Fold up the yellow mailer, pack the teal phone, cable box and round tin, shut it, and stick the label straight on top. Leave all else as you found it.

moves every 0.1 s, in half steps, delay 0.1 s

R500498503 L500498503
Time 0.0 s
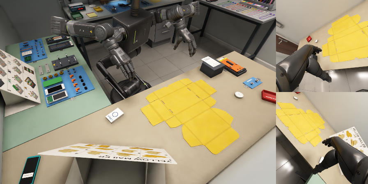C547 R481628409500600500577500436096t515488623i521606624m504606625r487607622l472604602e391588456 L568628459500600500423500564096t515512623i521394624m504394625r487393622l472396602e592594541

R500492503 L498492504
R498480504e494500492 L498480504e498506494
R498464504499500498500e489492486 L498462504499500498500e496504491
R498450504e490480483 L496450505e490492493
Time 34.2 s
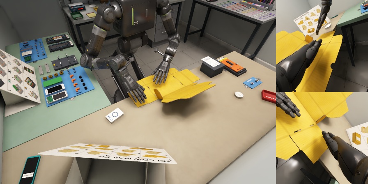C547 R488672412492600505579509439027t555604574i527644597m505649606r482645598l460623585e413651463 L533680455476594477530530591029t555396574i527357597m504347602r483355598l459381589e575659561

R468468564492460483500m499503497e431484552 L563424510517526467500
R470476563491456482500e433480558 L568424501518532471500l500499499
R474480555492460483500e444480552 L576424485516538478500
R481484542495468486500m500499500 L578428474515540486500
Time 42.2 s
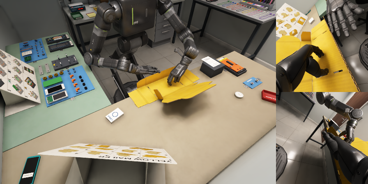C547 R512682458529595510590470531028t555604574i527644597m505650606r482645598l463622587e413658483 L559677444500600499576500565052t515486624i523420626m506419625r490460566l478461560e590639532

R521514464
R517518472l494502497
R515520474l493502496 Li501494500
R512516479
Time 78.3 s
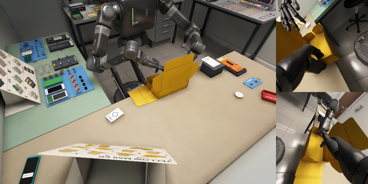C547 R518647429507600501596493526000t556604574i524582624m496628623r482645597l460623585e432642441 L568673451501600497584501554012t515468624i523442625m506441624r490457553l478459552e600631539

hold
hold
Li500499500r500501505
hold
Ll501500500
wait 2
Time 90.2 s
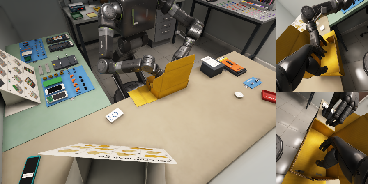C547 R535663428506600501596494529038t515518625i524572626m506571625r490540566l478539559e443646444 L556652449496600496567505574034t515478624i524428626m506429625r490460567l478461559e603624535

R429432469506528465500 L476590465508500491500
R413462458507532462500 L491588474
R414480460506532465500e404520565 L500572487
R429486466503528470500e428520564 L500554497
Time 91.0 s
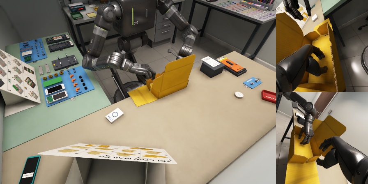C547 R513648417542591498591458498035t515522624i524572626m506571625r490540566l478539559e418650458 L552677442500600500567500575033t515478624i524431625m506430625r490460567l478461559e595632531

L506526505i500497501
Lm501498501
Lt500500501i500496501
hold
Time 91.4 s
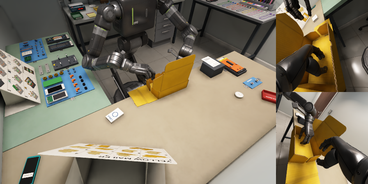C547 R513648417542591498591458498035t515522624i524572626m506571625r490540566l478539559e418650458 L552677442500600500567500575033t515478624i524431625m506430625r490460567l478461559e595632531

Li500495501m500497501
R498502494500510490500 Li500495501
R488502487499520478500
R500502473498524477500 Li500495501
R520500457497522480500 Lt499501500i500494501
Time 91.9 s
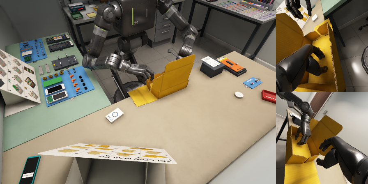C547 R511648415550586494586449490035t515522624i524572626m506571625r490540566l478539559e416652463 L552677442501600500567499574033t515477624i524430625m506429625r490460567l478461559e595632531

R533500447498514487500 Lt499502500
R533502447 Lm500497501
R531500449 Li500493501
R527500450 Lt499502501
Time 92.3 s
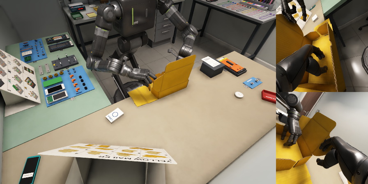C547 R517648405556582488580443484035t515522624i524572626m506571625r490540566l478539559e422655463 L552677442501600500567499574033t515477624i524430625m506429625r490460567l478461559e595632531

R505504451501496504500m500501500
R477510452502492509500
R453514458503488510500m499502501 Lt499503501i500493502
R442516466502486513500e480476477 Lt499504501m500498502
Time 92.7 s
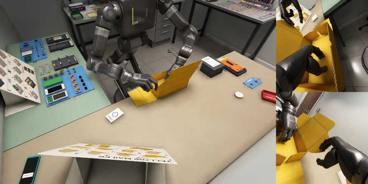C547 R516649396553584491583446487034t515522624i524572626m507571625r490540566l478539559e425652456 L552677442501600500567499574033t515476624i524429625m506428625r490460567l478461559e595632531

R453532488502490513500
R473552510501496512500 Li500492501
R490570533501500512500 Lt499504500i501491501
R498574544501504512500 Li501490501m501497501
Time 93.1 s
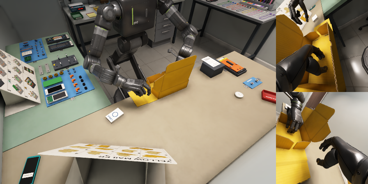C547 R506658395547588495588453491035t515522624i524572626m506572626r490540566l478539559e421649455 L552677442501600500567499574033t515477625i523430625m506429625r490460567l478461559e595632531

R511564547502510509500
R523548548501514504500 Lt498504500m500496501
R531532551500520503500
R533520557500528503500 Li500490502m500496502
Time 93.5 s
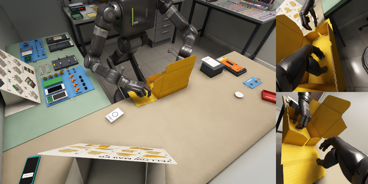C547 R509670405542591492589458484035t515522624i524572626m506572626r490540566l478539559e418654464 L552677442501600500567500575033t516477624i524430625m507429625r490460567l478461559e595632531

R539510561500534500500e522540579
R542502556500536500500e545544586
R548500544500528500500
R550498530500516500500i499500500 Li501489501
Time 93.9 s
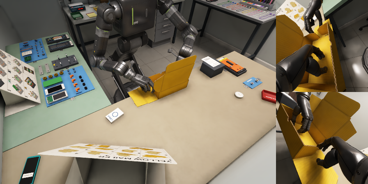C547 R517672417539591483583458464035t515522624i524571626m506572626r490540566l478539559e423662480 L552677442500600499567500575035t514479624i523429626m506428625r490460567l478461559e595633531

R521492524500508500500 Lt499502501
R481480527
R455450524501498502500 Lt499502501m500497501
R451422515501492502500
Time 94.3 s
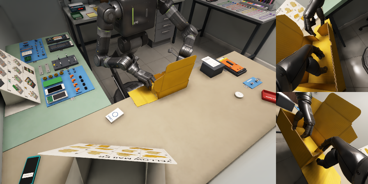C547 R518669423538591481581458459035t515522624i523571626m506572626r490540566l478539559e427665488 L552677442500600500567500574036t515478625i524427626m507428626r490460567l478461559e595632531

R450428507501478504500e446472448 L502528503i501492501
R448460504502462506500e429458439 Lm500498501
R447482503500450507500e423448438
R450494503502448506500e436448445 Lt500502500
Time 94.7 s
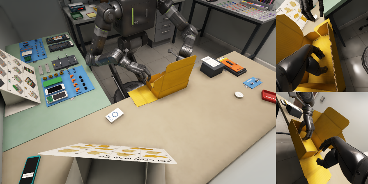C547 R505656426538592490590461480035t515522624i523571626m506572626r490540566l478539559e412656476 L552677442501600500567500575036t515479625i524428626m507428625r490460567l478461559e595632531

R456502501503448508500e455454451 Li501492501
R460508500503450508500 Lt500501500i501492501
R478522497502458506500
R495540494501470504500 Li501492501
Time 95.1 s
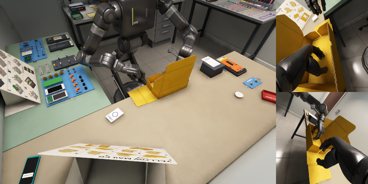C547 R497658427535594504593465512035t515522624i523571626m506572626r490540566l478539559e405648467 L552677442500600500567500575036t515479625i524428625m507428625r490460567l478461559e595632531

R512552489501482502500 Lt500499500m499498501
R520554487501490502500 Li501493501
R532546486500490500500
R542534486500486500500
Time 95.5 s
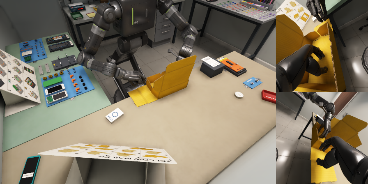C547 R499668426533594508592466521035t515522624i523571626m506572626r490540566l478539559e408649466 L552677442500600500567500575036t515479625i524428625m506428625r490460567l478461559e595632531

R553520490500482500500
R560508497500478500500
R559500508498480501500 Lt500498500
R550498517498486501500
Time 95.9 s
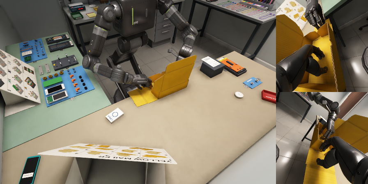C547 R510671425532594512588466534035t515522624i523571626m506572626r490540566l478539559e418651459 L552677442501600500567500575036t515479625i524428625m506428625r490460567l478461559e595632531

R531500514 Lm500498501
R514500505 Lt500497500
Ri501501500
Li500494501
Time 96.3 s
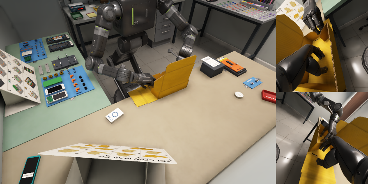C547 R515671427531594513586466538035t515522624i523571626m506572626r490540566l478539559e424652456 L552677442501600500567500575036t515479625i524428625m506428625r490460567l478461559e595632531

R502500496
R502488479
R497470457 Lt500496500m501498501
R484442452502502499500
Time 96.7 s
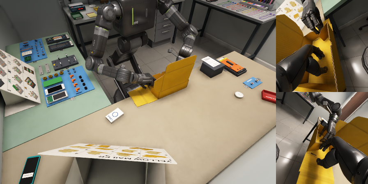C547 R515668423531594513586466538035t515522624i524572626m506572626r490540566l478539559e425650454 L552677442501600500567500575036t515479625i524428625m506428625r490460567l478461559e595632531

R465422461502504496500 Li500495501
R432446473505514486500 Lt500496499
R399490479508522477500e423510563 Lm500499501
R382526484509528473500e420522593 Lt500496499
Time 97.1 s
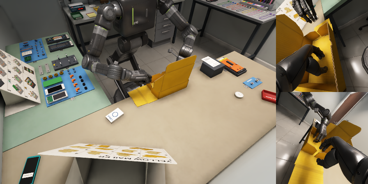C547 R501658417541590512586457528035t515522624i524572626m506572626r490540566l478539559e415648457 L552677442500600500567500574035t515478624i524428625m506428625r490460567l478461559e595632531

R386540486508528474500m501499499e438522597
R413556488506522481500 Li500495501
R447574493504512489500
R478584497 Lm501498501
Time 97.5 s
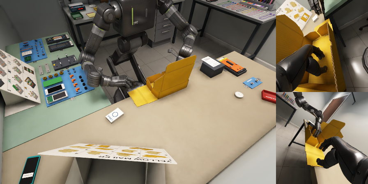C547 R483669415556582508581443513035t515522624i524572626m507571625r490540566l478539559e407652473 L552677442500600499567500575034t515477624i524428625m506429625r490460567l478461559e595633531

R496580501502502499500
R516554508 Lt501499500i500495501
R531526514
R539500515
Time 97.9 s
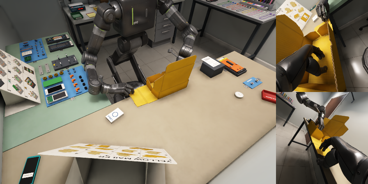C547 R485680416557582508581442512035t515522624i524572626m507571625r490540566l478539559e411655476 L552677442500600500567500575034t515477624i524428625m507429625r490460567l478461559e595633531

R539486515
R530464510
R521444504
R520432503 Lt500500501
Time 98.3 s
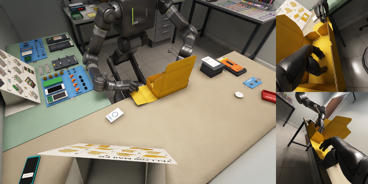C547 R490675419557582508581443512036t515521624i524572626m507571625r490540566l478539559e411656477 L552677442500600500567500575034t515477624i524428625m507429625r490460567l478461559e595633531

R525430504t501502501 Li499495501
R532436506
R540440510
R545446513
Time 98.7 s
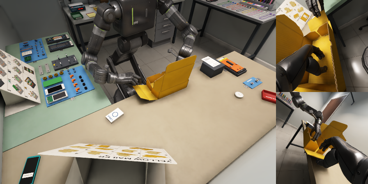C547 R496660420557582508581443512036t515520625i524572626m507571625r490540566l478539559e411654472 L552677442501600500567499574033t515477625i523428625m507429625r490460567l478461559e595632531

R550448520t500503499 Lt501501500
R554458525 Lm500498501
R558464527t499504499
R560474530 Lt501501500i500495501
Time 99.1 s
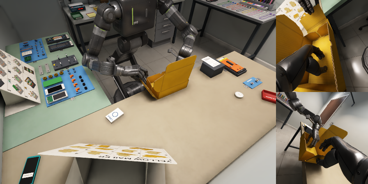C547 R505651425556582508581443512035t516521625i524572626m507571625r490540566l478539559e413654469 L552677442501600500567500574034t515477624i523429625m507429625r490460567l478461559e595632531

R564484532 Lm500497501
R563490533 Lt501502500
R557492529
R539494518
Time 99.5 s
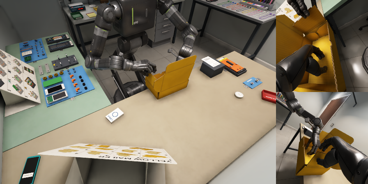C547 R519648432556582508581443512034t514523624i524572626m507571625r490540566l478539559e421656466 L552677442500600500567500574034t515477624i523429625m506429625r490460567l478461559e595632531

R518498507 Lt502502501
hold
Li501495501
R502500496t502502500i500498500m500499501
R482494486t501501500i500494500m500496500
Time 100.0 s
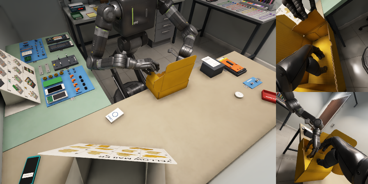C547 R521647433557582508581443512035t514522624i524572626m507571625r490540566l478539559e422656466 L552677442500600500567500574034t515477624i523429625m506429625r490460567l478461559e595632531

R457484473t501501500m500495500
R429468463t501509499i499497499m499497499
R413456458r500500498l501500499e455472487 Lt501503501m499497501
R404466450500494503500t501510498i499498499m500498499l501500498e457468483
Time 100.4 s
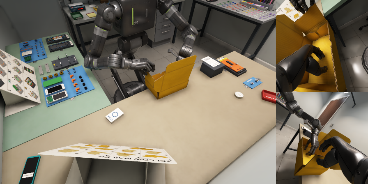C547 R510642428557582508581443512026t515525624i524566625m506567625r490540566l478539559e414652464 L552677442500600500567500574034t515477624i524429625m507428625r490460567l478461559e595632531

R404492442499488506500t501507498i500497499m500497499r500500497e463466478
R411522435498482511500t500506499i500497500m500496500l500501498e472466473
R419546433498480511500t499495501i501503501m500502501r500500502l500500502 Lt502504500
R439570436497482510500t500504499i500498500m500498499r500500501l500500501 Lm500498501
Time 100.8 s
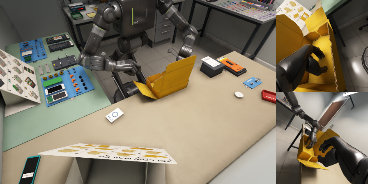C547 R492641418553584511582446519015t516534622i523564624m506564624r490540563l479539557e408647461 L552677442501600500567499575034t515477625i524428625m506428625r490460567l478461559e595632531

R459590446499486508500t500494502i500501501m500502501r500500502l500500502
R484592462499492506500r500500501l500500501
R501582474 Li500494502m501497501
R506552488r500500501
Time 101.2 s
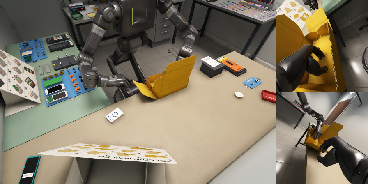C547 R482660407548586516582449528022t515529624i523565626m506565625r490540565l479539559e411646457 L552677442500600500567500574034t515478624i524429625m506429625r490460567l478461559e595633531

Lt501503501
Lt501503501m500498501
Li500493501
R504500499
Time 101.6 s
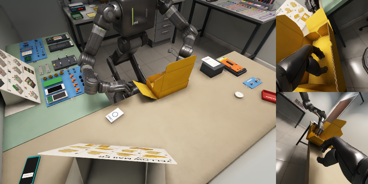C547 R482665406548587516582450528023t515528625i523565626m506566625r490540566l478539559e412646457 L552677442500600500567500574035t515478624i524429626m506427626r490460567l478461559e595633531

R516500505 Lm500499501
R534500515 Li500493501
R544500522
R545498523 Lt500502501i500492501m500499501
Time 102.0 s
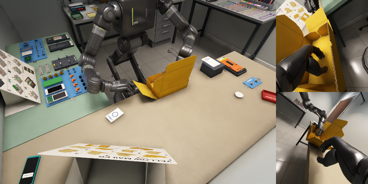C547 R486665408547587516582450528023t515528625i523565626m506566625r490540566l478539559e413647457 L552677442500600500567500574035t515478624i524430626m506428625r490460567l478461559e595632531

R545498523 Lm500500501
R544496522502500499500
R543490520502500493500
R540484520504500489500
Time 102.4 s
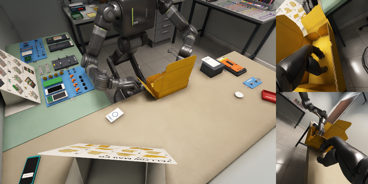C547 R495664413548586516582449528023t515528625i523565626m506566625r490540566l478539559e416650459 L552677442501600500567500574035t515478625i523429626m506427626r490460567l478461559e595632531

R540480520504500489500
R540478520502500493500 Lt500503500m500501500
R540478520502500496500
R543480520m501500500
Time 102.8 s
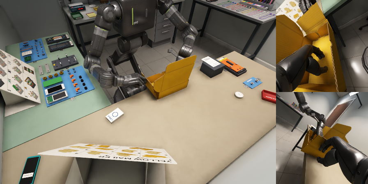C547 R503660417554583518578444526023t515528625i523565626m506566625r490540566l478539559e419652460 L552677442501600500567500574035t515478625i523429626m506427625r490460567l478461559e595632531

R544484522 Lm500501500
R544488522 Lt500502500
R544496522m500501500 Li501492500
R544504522500500497500 Lm500502500
